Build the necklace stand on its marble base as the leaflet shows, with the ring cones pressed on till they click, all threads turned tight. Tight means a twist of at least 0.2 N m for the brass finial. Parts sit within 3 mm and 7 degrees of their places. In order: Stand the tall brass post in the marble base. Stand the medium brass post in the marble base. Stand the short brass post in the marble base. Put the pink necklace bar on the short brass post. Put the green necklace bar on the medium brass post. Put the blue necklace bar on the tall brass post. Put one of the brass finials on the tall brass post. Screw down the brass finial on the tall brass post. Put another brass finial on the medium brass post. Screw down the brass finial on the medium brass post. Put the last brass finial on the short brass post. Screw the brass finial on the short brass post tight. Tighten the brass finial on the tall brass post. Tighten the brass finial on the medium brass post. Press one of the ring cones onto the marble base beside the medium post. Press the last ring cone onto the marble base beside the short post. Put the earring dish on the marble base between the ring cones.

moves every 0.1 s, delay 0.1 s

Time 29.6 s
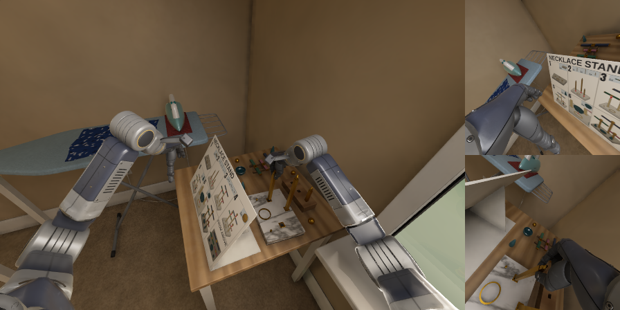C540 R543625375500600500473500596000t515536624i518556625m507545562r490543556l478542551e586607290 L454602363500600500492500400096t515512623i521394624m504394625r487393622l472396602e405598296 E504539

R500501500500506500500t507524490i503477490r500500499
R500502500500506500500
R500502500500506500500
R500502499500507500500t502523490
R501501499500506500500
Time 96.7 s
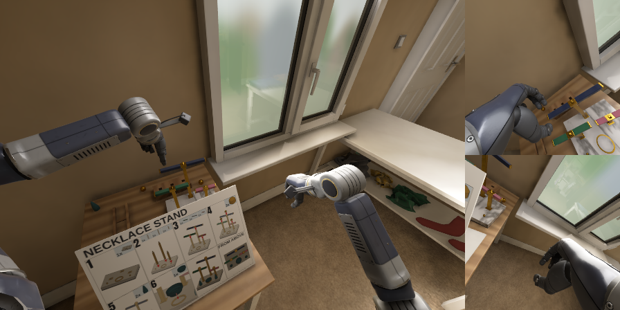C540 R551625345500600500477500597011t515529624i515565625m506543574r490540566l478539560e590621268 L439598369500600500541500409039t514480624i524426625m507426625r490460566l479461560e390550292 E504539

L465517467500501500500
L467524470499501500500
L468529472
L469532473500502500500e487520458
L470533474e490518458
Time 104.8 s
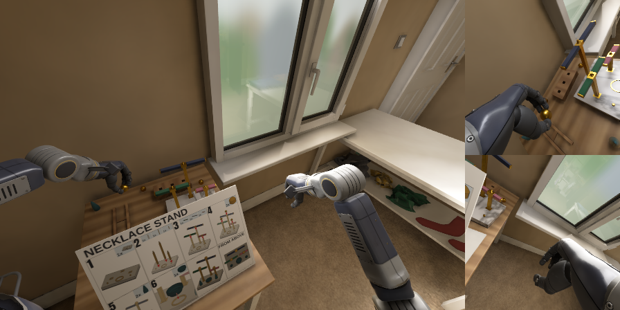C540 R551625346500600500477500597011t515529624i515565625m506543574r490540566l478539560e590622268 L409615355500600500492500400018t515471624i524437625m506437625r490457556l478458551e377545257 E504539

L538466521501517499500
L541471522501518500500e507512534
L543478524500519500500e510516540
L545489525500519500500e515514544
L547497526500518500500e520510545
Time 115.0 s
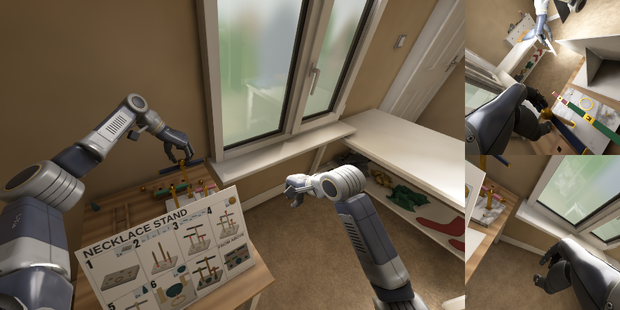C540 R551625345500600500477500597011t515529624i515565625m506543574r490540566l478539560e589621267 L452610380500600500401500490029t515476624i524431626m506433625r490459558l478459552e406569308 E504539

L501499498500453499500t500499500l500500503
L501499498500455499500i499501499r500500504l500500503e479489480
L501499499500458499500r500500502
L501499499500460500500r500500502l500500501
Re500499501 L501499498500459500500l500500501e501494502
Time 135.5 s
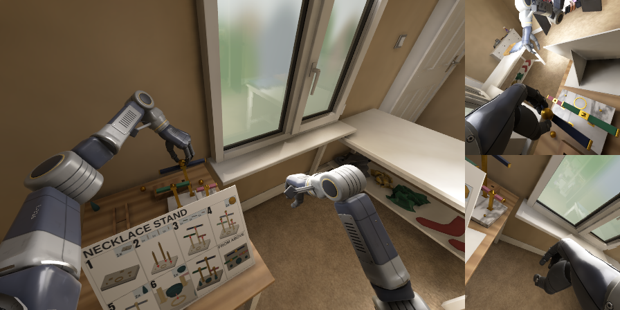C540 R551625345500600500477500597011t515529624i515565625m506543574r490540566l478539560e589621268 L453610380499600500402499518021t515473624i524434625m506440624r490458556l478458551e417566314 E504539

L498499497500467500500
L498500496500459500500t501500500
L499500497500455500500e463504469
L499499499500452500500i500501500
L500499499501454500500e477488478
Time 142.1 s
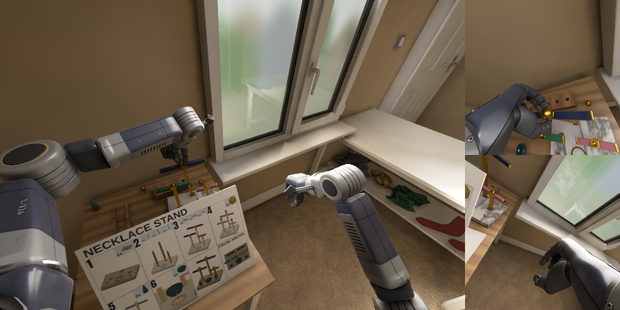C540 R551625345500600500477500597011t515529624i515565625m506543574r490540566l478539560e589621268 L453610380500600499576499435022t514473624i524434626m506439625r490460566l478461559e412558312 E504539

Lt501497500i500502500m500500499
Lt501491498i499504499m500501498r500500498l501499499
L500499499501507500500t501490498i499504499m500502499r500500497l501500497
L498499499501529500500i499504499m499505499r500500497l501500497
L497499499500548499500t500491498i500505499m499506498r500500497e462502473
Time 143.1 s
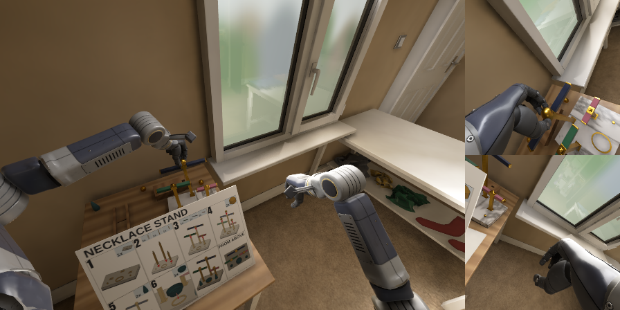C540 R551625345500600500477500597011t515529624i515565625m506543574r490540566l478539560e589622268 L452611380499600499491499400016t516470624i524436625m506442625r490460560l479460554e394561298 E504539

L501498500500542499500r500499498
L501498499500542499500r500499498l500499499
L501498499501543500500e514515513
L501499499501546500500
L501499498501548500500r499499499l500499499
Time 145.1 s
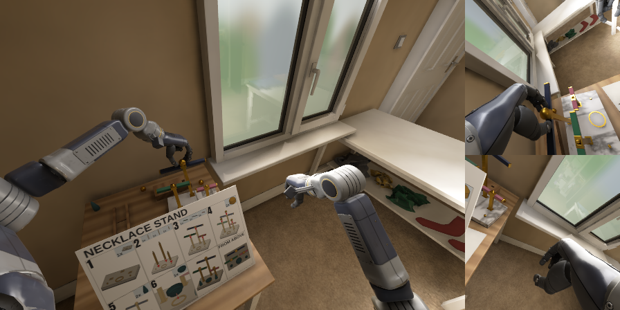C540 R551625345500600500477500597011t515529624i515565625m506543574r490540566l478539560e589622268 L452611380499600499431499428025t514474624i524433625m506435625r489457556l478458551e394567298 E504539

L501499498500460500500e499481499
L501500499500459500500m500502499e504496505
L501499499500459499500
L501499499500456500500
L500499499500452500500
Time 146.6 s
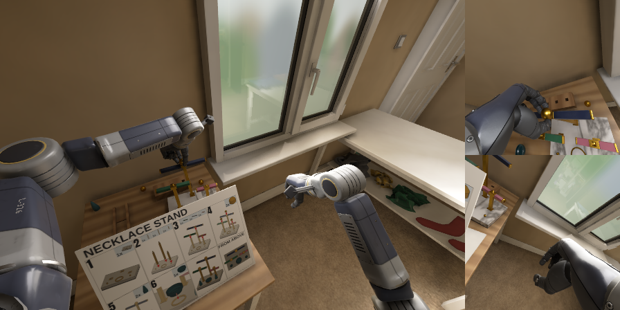C540 R551625345500600500477500597011t515529624i515565625m506543574r490540566l478539560e589622268 L453611380501600500575499434018t515471624i524436625m506439625r490459564l479461558e411556311 E504539

Li499507498r500500497l501499497
L499499498500505500500
L498499499500526500500r499500497l500500498
L498500499500547500500r499500497l500500498e463503474
L498500498500553500500t501488497m499505498l500500498
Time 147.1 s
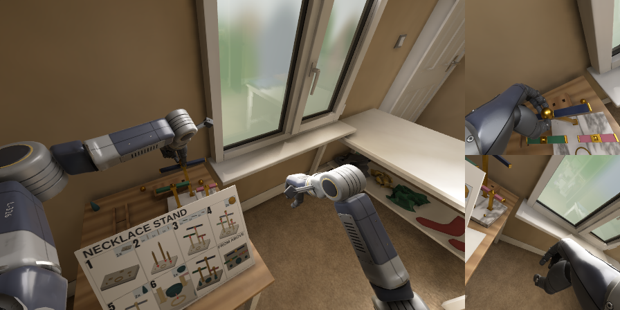C540 R551625345500600500477500597011t515529624i515565625m506543574r490540566l478539560e589622268 L452611380500600499556499417018t515470624i524436625m506439624r490459560l479460555e407556309 E504539

L499499498500552500500t501485496i498509498m499506498r500499497l500499498e469504472
L500499499500548499500t501484495l500499498
Re500500501 L500499500500545499500i498510497m500505498e485513485
L501499500500543499500r500499499l500499499
L501499500501542499500t500484495r500498499
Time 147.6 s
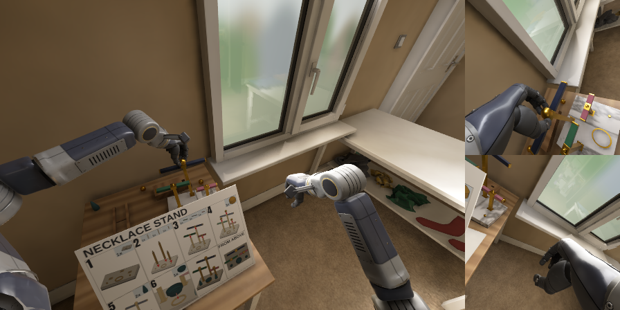C540 R551624345500600500477500597011t515529624i515565625m506543574r490540566l478539560e589621268 L452610380500600499477499403017t516470624i524435626m505440624r490459557l478459552e393560296 E504539

L500499500501541499500
L501499499500543500500e513516512
L501499499500546501500
L501499499501548501500
L502499498501546500500t500486496i499510497m500504499
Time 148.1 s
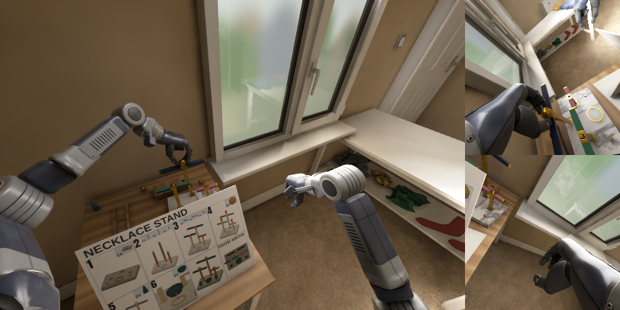C540 R551625345500600500477500597011t515529624i515565625m506543574r490540566l478539560e589622268 L452611380499600499414499449016t515469624i524435626m506440624r490457556l478458551e397570300 E504539

L501499498500543500500t500490497i499508498m500502499
L501499498500539500500t500492498i499506498
L501499498500525500500t500497500i499502500m500501500
L500499498500510501500t500501500i500499500m500499500
Lt500502500i500498500m500498500
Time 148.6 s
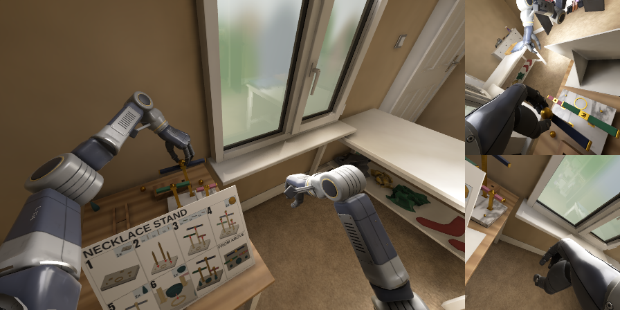C540 R551625345500600500477500597011t515529624i515565625m506543574r490540566l478539560e589622267 L453611380500600500402500519018t515471624i524435626m505440624r490457556l478458551e416567314 E504539

L498499498500497501500t500503500i500497500m500497500e498496499
L499499498500483501500t500503500i500497500m500497500
L499499497500469500500m500497500
L499499496501461499500
L499500497501456500500e463506471
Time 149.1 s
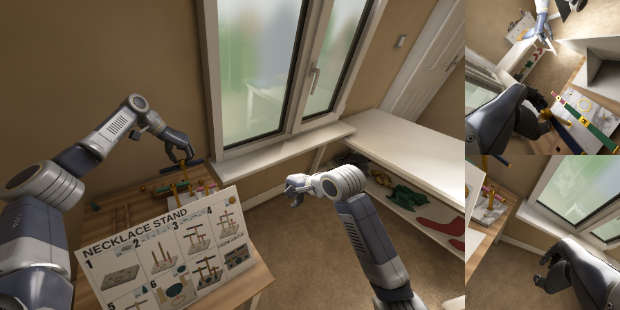C540 R551625345500600500477500597011t515529624i515565625m506543574r490540566l478539560e589622268 L453610380499600499401499488026t515474624i524431626m505435624r490457556l478458551e408568309 E504539

L500499498500453500500m500501500
L501499499500454499500e476490477
L501499499500457499500
L501499498500459500500
L501500498500460500500
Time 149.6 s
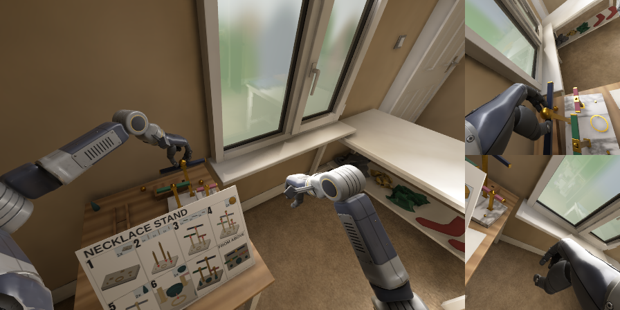C540 R551625345500600500477500597011t515529624i515565625m506543574r490540566l478539560e589622268 L453611380499600499441499419027t514474624i524431626m505435625r490457556l478458551e393566296 E504539

Re501500501 L500499499500460499500e504497505
L501499499500459499500
L501500499500456500500
L501499500500452501500
L500499500500448500500m500498500r500501501l500501501
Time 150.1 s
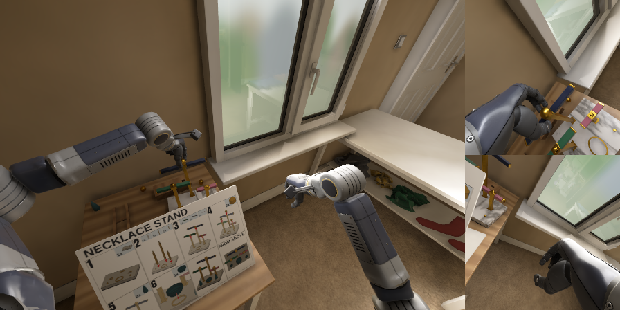C540 R551625345500600500477500597011t515529624i515565625m506543574r490540566l478539560e589622268 L453611380501600499507499400026t515474624i524431626m505435625r490457556l478458551e396561299 E504539

L500499499500444500500m500497500r500501502l500501504e543494533
L500499499500455501500t500495500i500507500m501503501r500502510l501502508
L501499499500478501500m501503501r500502509
L500500498499494500500t500495500i500507499m501504500
Lt501500500i500501499m500506500
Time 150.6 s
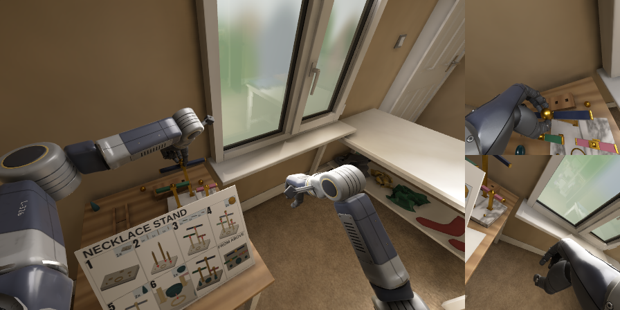C540 R551625345500600500477500597011t515529624i515565625m506543574r490540566l478539560e589622268 L452611380500600500575500434021t514472625i524435626m506436626r490460565l479461559e411559311 E504539

hold
Lt501497499i499503499m500500499
Lt501489498i499506499m500501499r500500499l500500499
Lt501484496i499508498m500503498r500500497l500500497
Lt500489497i499507498l501500497
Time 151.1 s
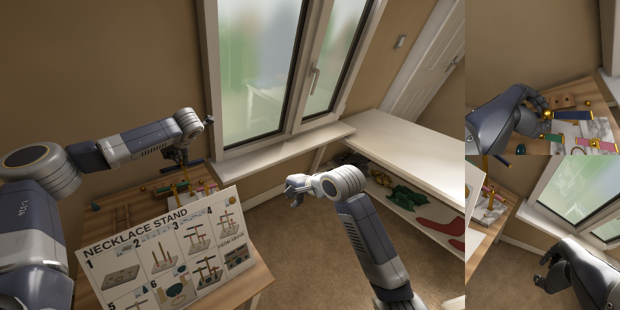C540 R551625345500600500477500597011t515529624i515565625m506543574r490540566l478539560e589622268 L453611380501600500576499434019t515471624i524436626m506439625r490460565l479461559e412559312 E504539

Lt501488497i498508498m499505498r500500497
L499499499500504500500i498509498r500500497l501499498
L499499499500524500500l500500498
L498500498500545500500t501487497r500500497l500500498e464503475
L497500498500553499500t501486496l500500498e462504470
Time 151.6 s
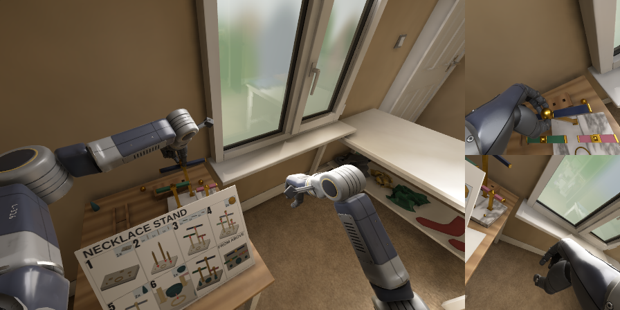C540 R551625345500600500477500597011t515529624i515565625m506543574r490540566l478539560e589622268 L452611380500600499558499418017t515470624i524436626m506440625r490460561l479460555e408559309 E504539

L498500498500552499500t501484495i498511497m500505498r500499497l500499498e467504471
Re501498500 L500499499501549499500t501483494m500505497l500499498e477506477
L501499500501545499500i498512496
L501499500501543500500r499499499l500499499
L501499500500542500500t500484495m500504498l500499499
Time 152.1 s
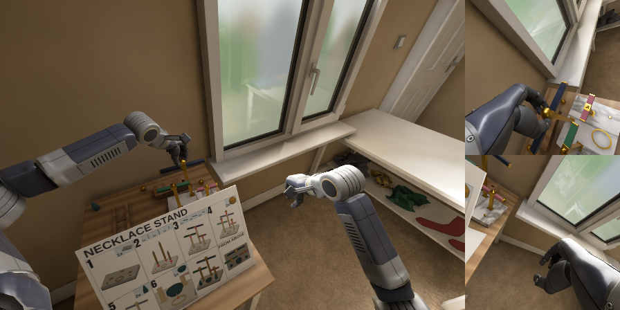C540 R551625345500600500477500597011t515529624i515565625m506543574r490540566l478539560e590621268 L452611380500600499471499404016t515470624i524436626m506441624r491459557l479459552e393562296 E504539

L500499500500541499500
L500499499500542500500r500499499e512514511
L500499499501545500500
L501499499501548500500
L501499499501547500500
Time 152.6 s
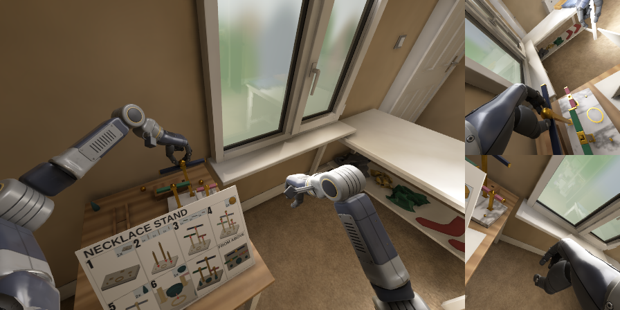C540 R551625345500600500477500597011t515529624i515565625m506543574r490540566l478539560e590621268 L452611380500600499411500454016t514470624i524436626m506440624r490458556l478458551e397571300 E504539

L501499499500544501500e542488532
L501499498500541501500t501487496i499509497m500503499r500499500e546479531
L501499498501526500500t501495499i499504499m500501500
L500499498501510500500t500501500i500499500m500499500r500501500
Lt500502500i500498500m500498500r500501500
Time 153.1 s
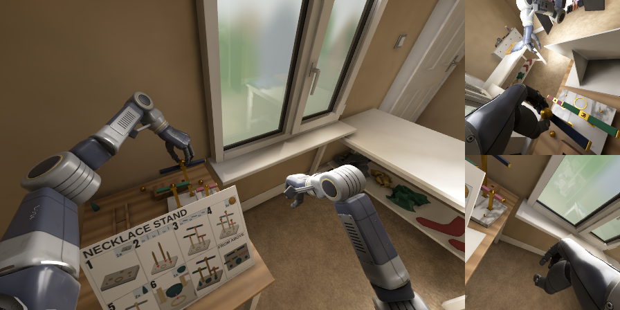C540 R551625345500600500477500597011t515529624i515565625m506543574r490540566l478539560e589621267 L453611380500600500402500518017t513470624i524435626m506440624r490457556l478458551e415566314 E504539

L498499498500499501500t500503500i500497500m500497500
L498499498500485501500t500504500i500496500m500496500
L499499497500470500500m500496500
L499499496500462499500e460509473
L499499497500457500500m500499500e464504472
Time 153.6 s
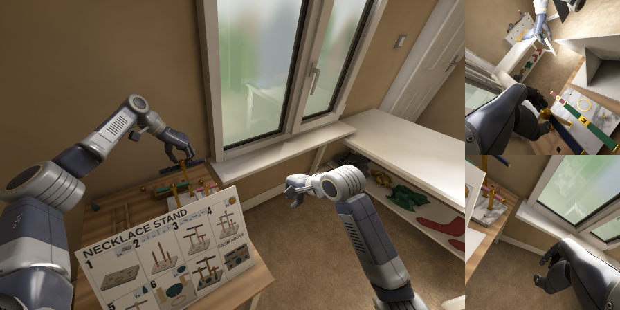C540 R551625345500600500477500597011t515529624i515565625m506543574r490540566l478539560e589621267 L453611380499600500401499490027t513475624i524430626m505435624r490458556l478458551e408569309 E504539

L500499498500453500500
L501499499500453499500e476490478
L501499499500457499500m500502499
L501499499500459500500
L502500498500460500500t501500500m500499500r500500501l500501501
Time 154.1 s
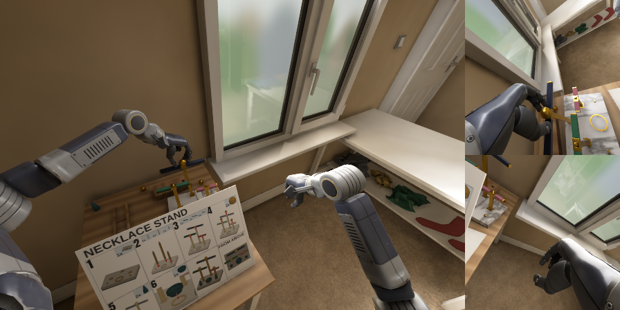C540 R551625345500600500477500597011t515529624i515565625m506543574r490540566l478539560e590621268 L452611380499600499440499420028t513475624i524430626m505435624r490458556l478458551e393565296 E504539

L501499499500460500500e503496505
L501499499500459499500r500500501
L501499499500456500500r500501502l501500502
L500499499500452500500t501500500i500501499m501499500r500501504l500500502
L500499500500448500500m501498501l501501505e533491529
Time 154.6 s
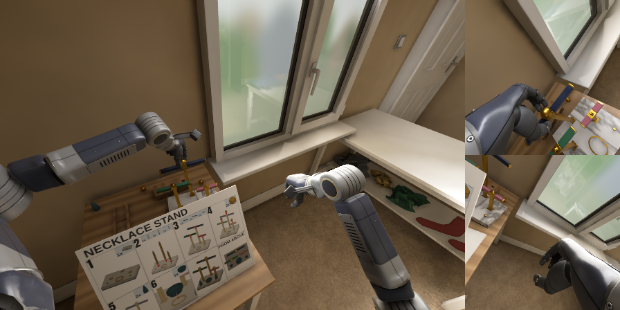C540 R551625345500600500477500597011t515529624i515565625m506543574r490540566l478539560e590621268 L453611380500600499513499401028t514475624i524430626m505433624r490459558l478459553e396560299 E504539

L500500500500444500500l500501503
L501499499500453501500t501496500i500504500m500503501r500500505l501501505e539496527
L501499498499475501500m500505500
Lt500496500i500504500m500505500
Lt500499500i499505500m500505500
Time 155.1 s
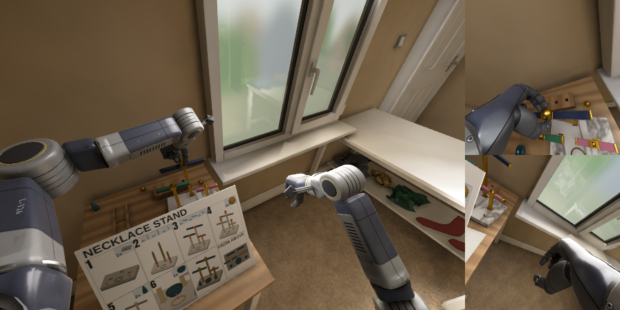C540 R551625345500600500477500597011t515529624i515565625m506543574r490540566l478539560e589621268 L452611380500600500576500435022t515472624i524434625m506436625r490459565l479461559e411557311 E504539

Lt500501500i499500500m500505500
Lm500506500
Lt501493499i500503499m500501499
Lt501487497i500506499m500503498r500500497l500500497
Lt501490498i500504499m500501498
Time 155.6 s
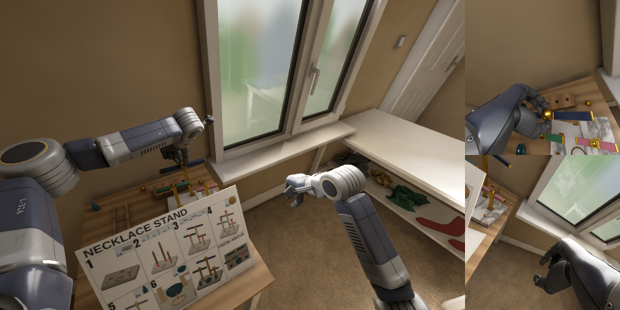C540 R551625345500600500477500597011t515529624i515565625m506543574r490540566l478539560e589621268 L453611380501600499576499435020t515472624i524436625m506439626r490459565l479461560e412557312 E504539

Lt500491498i499505499m500504498r500500497
L500500499500503500500t500489497i499507498m499505498r500500497l501499498
L499500499500522500500l501499498
L498500498500544500500t501488497i499507498r500500497l501499498e465503476
L497500498500553499500t501487497i499508498l500500498
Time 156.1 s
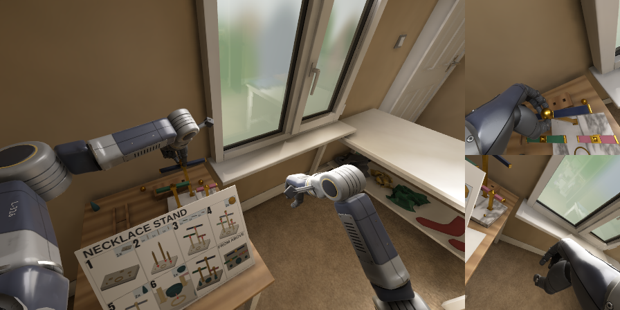C540 R551625345500600500477500597011t515529624i515565625m506543574r490540566l478539560e589621268 L452611380500600499559499419018t515471624i524436625m506440625r490459560l479460555e408557310 E504539

L498500498500553499500t501486496i498509498m500505498r500499497l500500498e467504471
L499500499501549499500t501484495i498510497l500500498
L500499500501545500500t501484495m500506498r499499498l500499498e484510483
L500499500501542500500
L500499500500542499500r499499499
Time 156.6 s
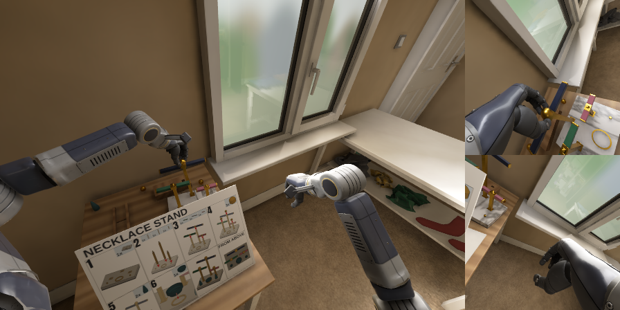C540 R551625345500600500477500597011t515529624i515565625m506543574r490540566l478539560e590622268 L452611380499600499473499404017t515470624i524436625m506441625r490458557l479459552e393560296 E504539

L500499499500542499500
L501499499501542500500
L501499499501545500500t500487496i499510497m500504498r500499499l500499499e520513520
L501499499500548500500t500489497i499509498m500503499
L501499499500547500500
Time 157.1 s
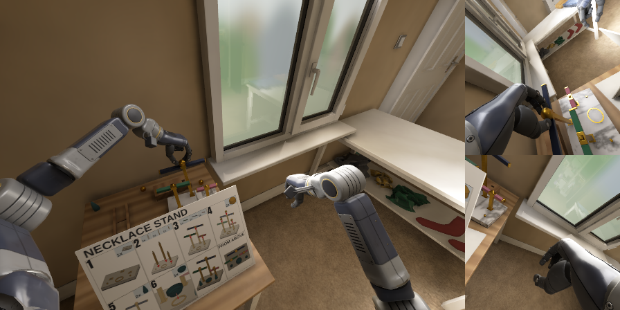C540 R551625345500600500477500597011t515529624i515565625m506543574r490540566l478539560e590621268 L452611380500600499412500453017t515470624i524436625m506441625r490457556l478458551e397571300 E504539

L501499499501544500500e540489532
L501500499501541501500t501491498i499507498m500503499
L500499498501528501500t500496499i499503499m500501499
L500499498500512500500t500501500i500499500m500499500
Lt500502500i500498500m500498500
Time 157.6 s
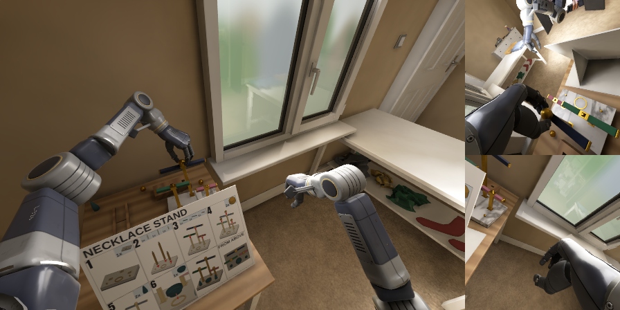C540 R551625345500600500477500597011t515529624i515565625m506543574r490540566l478539560e589621267 L453611380500600500402500519018t515471624i524435626m506440625r490457556l478458551e415567314 E504539

L499499498500499501500t500503500i500497500m500497500
L499500497500486501500t500504500i500496500m500496500
L499500497500471500500t500502500m500496500
L499499496500462500500m500498500e460510473
L499499497500458500500e463505471
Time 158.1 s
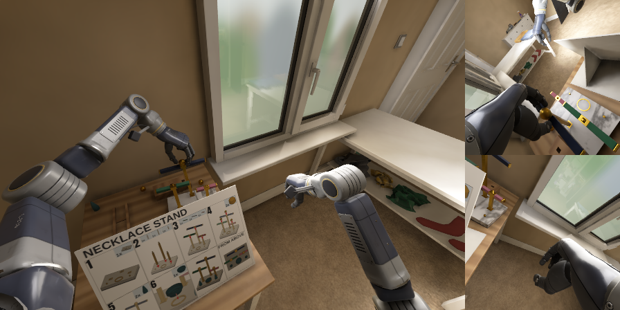C540 R551625345500600500477500597011t515529624i515565625m506543574r490540566l478539560e589621268 L453611380499600499400499491027t514475624i524430626m506435625r490457556l478458551e409569310 E504539

L500499498500454500500
L501499499500453500500
L501499499501456499500e482485483
L501499499501459499500
L500499498500460500500m500499500r500501501l500501501
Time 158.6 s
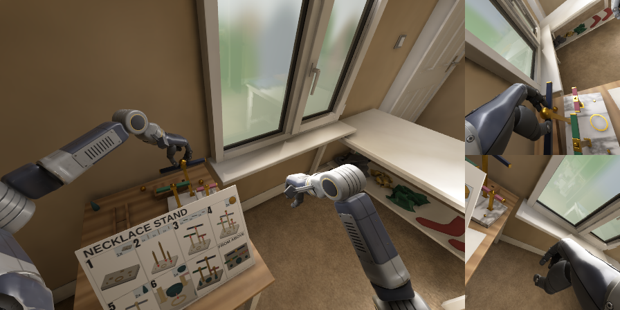C540 R551625345500600500477500597011t515529624i515565625m506543574r490540566l478539560e590621268 L453611380499600499439499421028t514475624i524430626m506434625r490457556l478458551e393567297 E504539

Re500500500 L501500498500460500500e504496504
L501500499500459499500m500499500r500500501l500500501
L501499500500456499500i500501500m500498500r500500503l500500501
L500499500500453500500r500501503l501503503
L501499499500449500500t500501500i500501499r500503504l501503504
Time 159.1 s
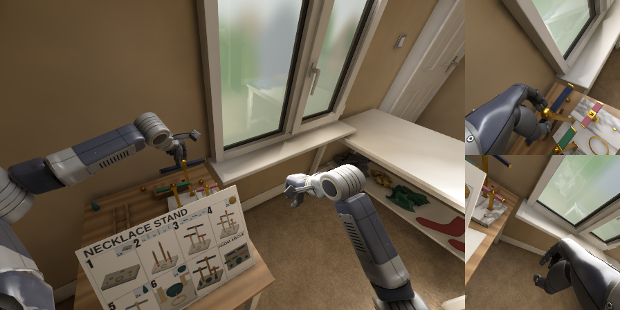C540 R551625345500600500477500597011t515529624i515565625m506543574r490540566l478539560e590621268 L453611380501600499512499401028t514475624i524430626m506432625r490458558l478459552e395561299 E504539

L500499499499445500500r500501506l501501502e540494532
L500499499499451501500t501495500i500506500m501505500r500500506l501500505
L501499499500472501500t501495500i500504500
Li499505500m500505500
L499500498t500501500i499501500m500505500
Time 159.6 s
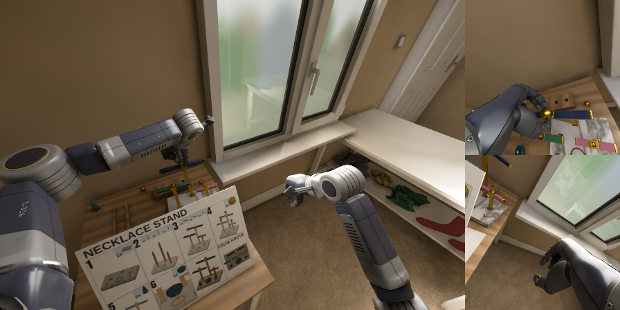C540 R551625345500600500477500597011t515529624i515565625m506543574r490540566l478539560e589622267 L452611380501600501576500435021t515472624i524434626m507436625r490460566l479461559e411560311 E504539

Lm500505500
Lm500506500
Lt500496499i500502499m500501499
Lt501490498i500505499m500502498r500500498l500499499
Lt501490498r500500497l501500497
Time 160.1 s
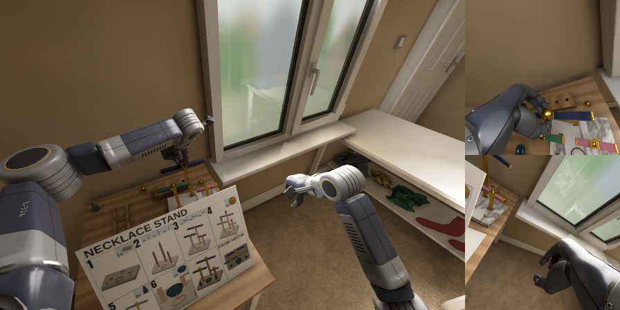C540 R551625345500600500477500597011t515529624i515565625m506543574r490540566l478539560e589622268 L453611380501600500576500435020t515473624i523436625m506440625r490460566l479461559e411560312 E504539

Lt501490498i499505499m500503498r500500497l501500497
L500499499500501500500t501489497i499506498m499505498r500500497l501500497
L499499499500517500500t501489497r500500497
L497499499500536500500t501488497i499507498r500500497l500500498e469499479
L497499498500546500500t501487497i499508498m500506498r500500497l500500498
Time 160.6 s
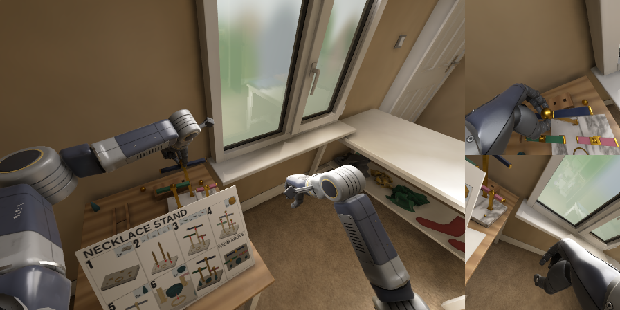C540 R551625345500600500477500597011t515529624i515565625m506543574r490540566l478539560e589622267 L452611380500600500563499422017t516471624i524436625m506440625r490460561l479461555e409560310 E504539

L498499498500548500500t500485496i499509498l500500498
L500499499500533499500t500484495i499510497m500507497r500499497l500499498e480507483
L500499500501513499500
Lt500485496i498509497m500506498l500499499
Lt499489497i499507498m500503499r500499499l500499499
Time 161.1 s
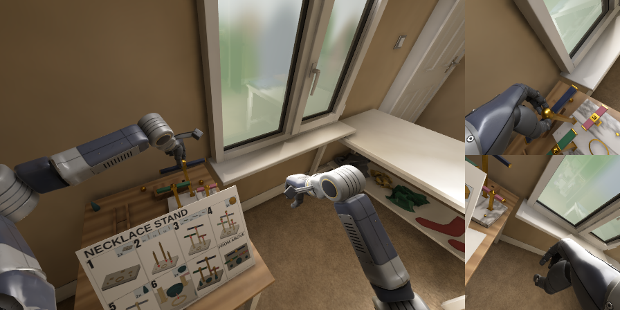C540 R551625345500600500477500597011t515529624i515565625m506543574r490540566l478539560e590622268 L452611380500600500512500401017t516471624i524437625m506441625r490459557l479460552e396562300 E504539

L500499498500501500500i499507498
L500499498500511500500r499499499l500499499
L501499499499523500500m500504498r499499499
L500499500500530500500e491508490
L500499500500530500500
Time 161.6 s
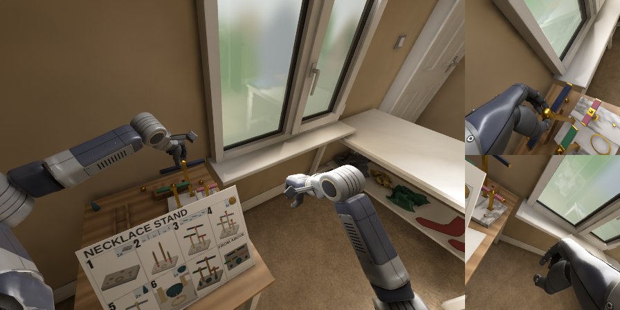C540 R551625345500600500477500597011t515529624i515565625m506543574r490540566l478539560e589622268 L452611380500600499490499401017t515471624i524437625m506441625r490458556l478458551e394564298 E504539

L500499499500521500500t500487497r500499500
Lt500488497
hold
hold
L500499499500513500500
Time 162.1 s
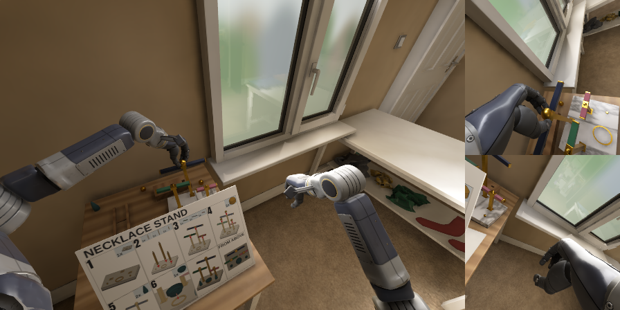C540 R551625345500600500477500597011t515529624i515565625m506543574r490540566l478539560e589621268 L452611380500600499466499406017t515471624i524437625m507441625r490457556l478458551e392566296 E504539

L501499499500526500500
L501499499500531500500
L501499498500530500500m500504499e507509506
L501499498501519500500
hold
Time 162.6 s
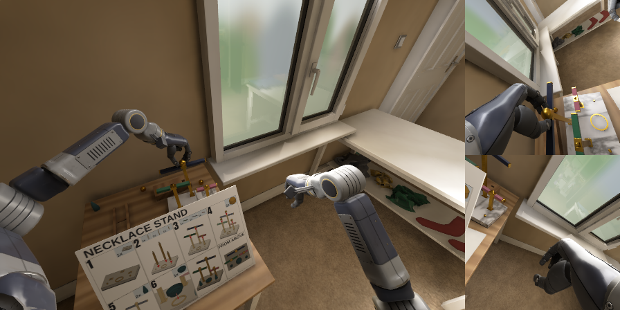C540 R551625345500600500477500597011t515529624i515565625m506543574r490540566l478539560e590621267 L452611380500600499429499430017t515471624i524437625m507440625r490457556l478458551e394571297 E504539

L500499498500501500500
hold
L500499499
L500499499500502500500
L500499499500513500500
